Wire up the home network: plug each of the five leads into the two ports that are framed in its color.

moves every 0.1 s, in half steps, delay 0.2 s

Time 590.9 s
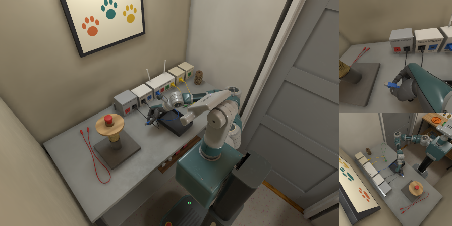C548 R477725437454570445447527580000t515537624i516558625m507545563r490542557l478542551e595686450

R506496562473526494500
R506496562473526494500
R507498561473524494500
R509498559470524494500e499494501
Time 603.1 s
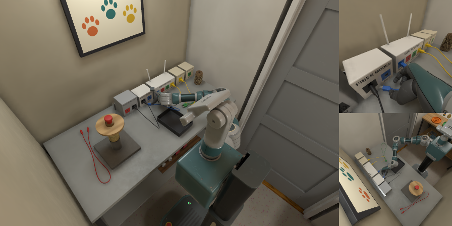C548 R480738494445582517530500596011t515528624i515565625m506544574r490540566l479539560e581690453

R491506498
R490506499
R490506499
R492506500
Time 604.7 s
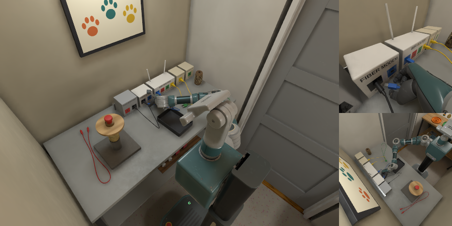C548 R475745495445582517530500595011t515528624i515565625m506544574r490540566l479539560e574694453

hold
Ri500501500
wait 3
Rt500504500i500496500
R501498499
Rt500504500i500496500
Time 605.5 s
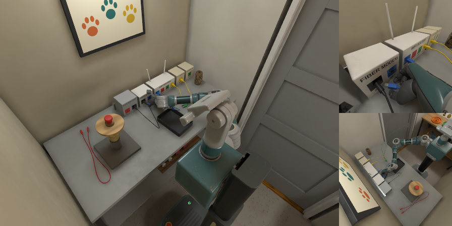C548 R475745495445582517530500595011t515528624i515565625m506544574r490540566l479539560e574694453

Rt500503500i501495500
Rt500503500
Rt500503500i501495500
Rt500499500i500498500
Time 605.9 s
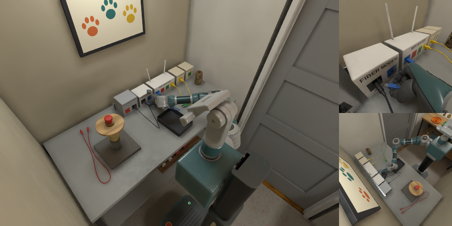C548 R475745495445582517530500595004t515533624i516560625m506544574r490540566l479539560e575694453

Rt501508498i501491497m500500499r500500499l500500499
Rt501518494i502482493m500500497r500500497l501500497
Rt502525490i504476489
Rm500500497r500500497l501501497
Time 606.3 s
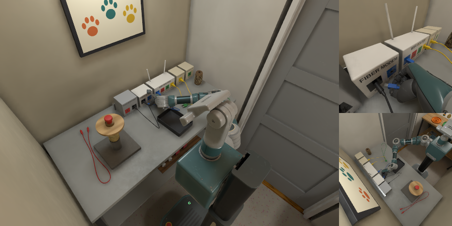C548 R475745495445582517530500595003t515533624i516558626m506544574r490540566l479539559e575694453

Rm500500497r500500497l501500497
Rm500500497
Rm500500497r500500497l500500498
hold
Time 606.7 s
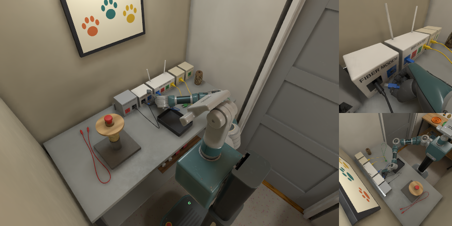C548 R475745495445582517530500595000t515535624i517556625m506544570r490540562l479539555e575694453

R505494491497500500500m500500497r500500497l500500498
R519482479492502503500
R530472473486504506500m500500497r499501498l500501498
R529470477478506512500
R522472488471506517500m500501498
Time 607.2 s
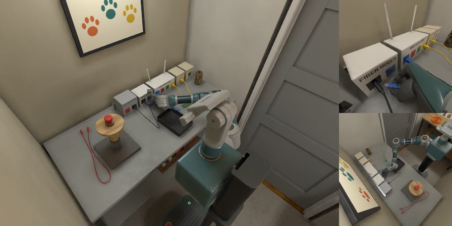C548 R476743493444582515531503595000t515535624i517556625m506544566r491540558l479539553e577693453

R514478496468508517500m500501498r500501499l500501499
R508480500467508516500
R506484500467508516500
R506488503468508514500t503523491r500501499l500501500
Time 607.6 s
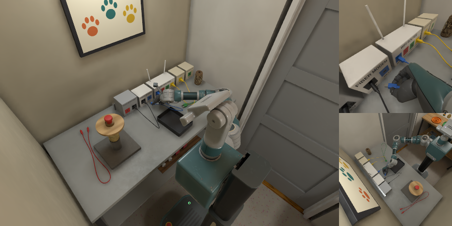C548 R481738490436577503534525591000t515535624i517556625m506545563r490541557l479541551e584690452

R504492504468508514500
R502494504468508514500
R503498506468508514500
R502498507468508514500
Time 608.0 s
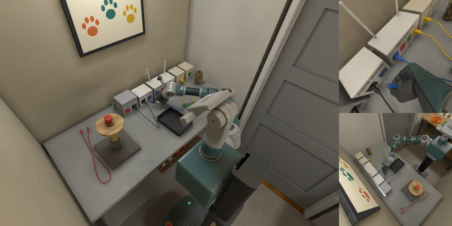C548 R482735491429570492536546581000t515535624i517556625m506545563r490542556l478542551e587689452

R499498507467508516500
R500498506467510516500
R502498504470510516500
R504496501471510517500
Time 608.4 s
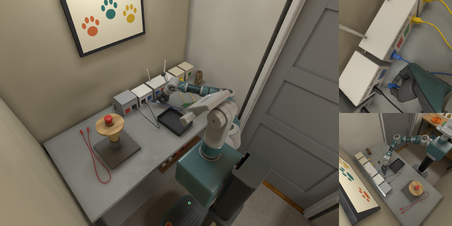C548 R482734492420556480533570563000t515535624i517556625m506545563r490542556l478542551e587690451

R506494500470510519500
R507494498470510519500
R508490497471512520500
R511488494471514520500
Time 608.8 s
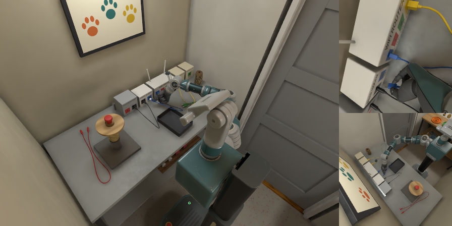C548 R482733493412540476528586542000t515535624i517556625m506545563r490542556l478542551e588692451

R512488492473512521500
R511492494476512521500
R507506495474514523500
R501520499477512520500e511516491
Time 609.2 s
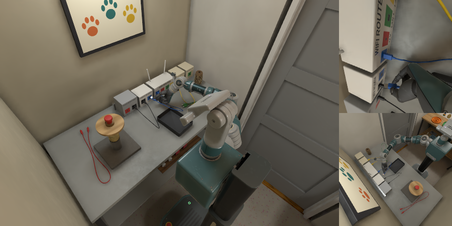C548 R484731492405521478517596520000t515535624i517556625m506545563r490542556l478542551e593694449

R497536503485508514500
R495538506492504509500
R496524502
hold
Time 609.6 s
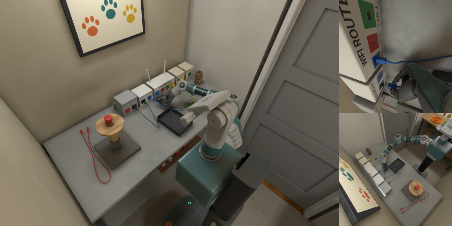C548 R484734493401505484504600504000t515535624i517556625m506545563r490542556l478542551e595698447

hold
hold
hold
R496498502494502495500
R492498503488502492500
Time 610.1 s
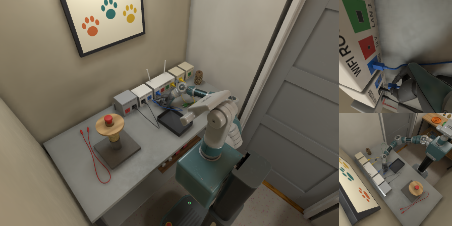C548 R484737494401503485502600503000t515535624i517556625m506545563r490542556l478542551e594700447

R489496506485502489500
R489498506485502489500
R489496506485502489500
R490498505487502491500
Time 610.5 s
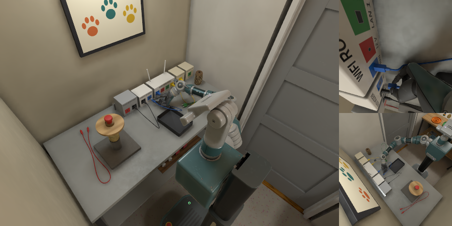C548 R482737495401507486508599494000t515535624i517556625m506545563r490542556l478542551e590699448

R492496503
R494498500497500497500
R497498500
hold
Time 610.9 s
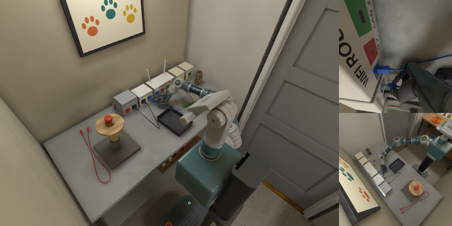C548 R480737497402511486513598486000t515535624i517556625m506545563r490542556l478542551e585698450

R500498497
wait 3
R500498497501500501500
R500498500
R499498501500502503500
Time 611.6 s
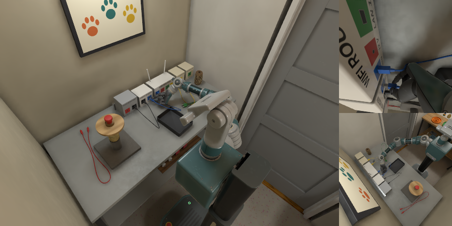C548 R480737497402512486514598486000t515535624i517556625m506545563r490542556l478542551e584698450

R496498502
R496500502501500501500
R496498502
R496498502
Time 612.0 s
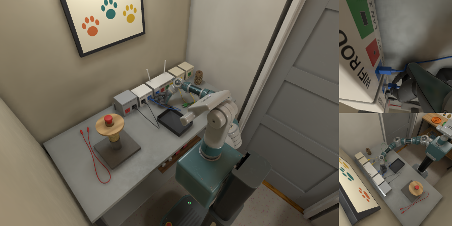C548 R480737498401510487512598486000t515535624i517556625m506545563r490542556l478542551e584699450

R494498503
R494498503
hold
hold
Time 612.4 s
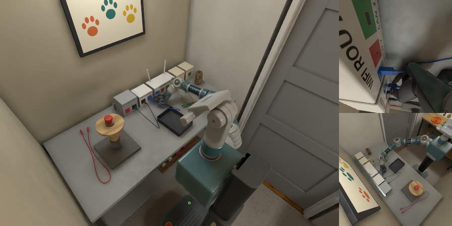C548 R479737499401510487512598486000t514535624i517557625m506545563r490542556l478542551e582699450

hold
R497496500
R496496499500502500500
R496496499500514500500
R497496497500528500500
R498496496500536500500
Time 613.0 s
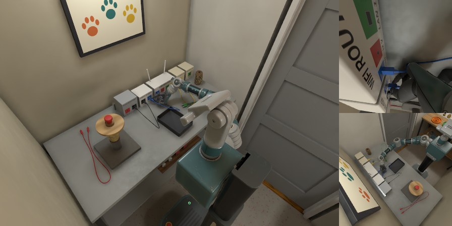C548 R479737499401510487512598486000t514535624i517557625m506545563r490542556l478542551e582699450

R498498496500538500500
R500498497500538500500
R500498497500536500500
R500498497499536499500
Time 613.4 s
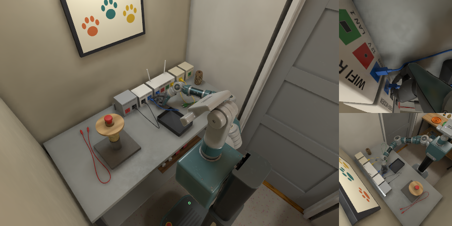C548 R478737499401511513508598483000t513536624i517557625m506545563r490542556l478542551e589697449

R500498497500536500500
R501498499500524500500
hold
hold
